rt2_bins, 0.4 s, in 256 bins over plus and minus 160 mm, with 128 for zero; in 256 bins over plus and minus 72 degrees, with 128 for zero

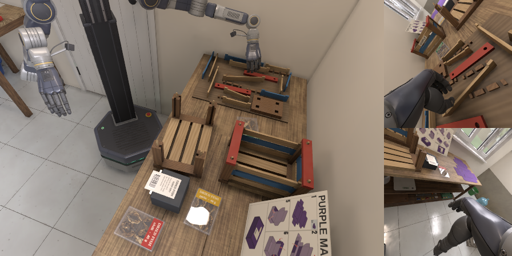R 357 -234 194, 0 0 -100, 100 0 0, 96, tips 15 -12 123, 21 106 124, 4 106 125, -13 107 122, -28 104 102. L 349 689 102, 10 23 -97, -84 54 4, 15, tips 15 -33 124, 21 -62 125, 4 -63 125, -13 -65 122, -28 -67 109. Base. Camera 1102 -83 826, -54 31 -78, 43 90 6

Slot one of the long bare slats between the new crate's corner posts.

0 128 128 128 128 128 128 0 128 128 128 128 128 128 128 128 128 128 128 128 128 128 128 127 131 112 128 128 128 205 128 128 128 128 128 128 128 128 128 128 128 128 128 128 128 128 128 128
